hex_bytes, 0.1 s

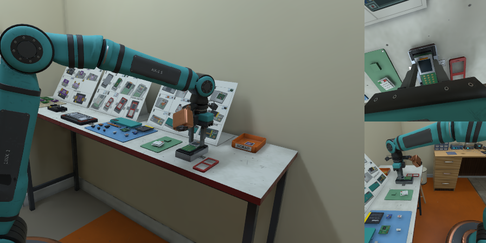R 77 343 934, 0 100 0, 81 0 -59, 40. Base. Camera 392, 2 27 96, 100 -6 0

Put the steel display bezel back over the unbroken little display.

7FF80181F800800800BA4800800800
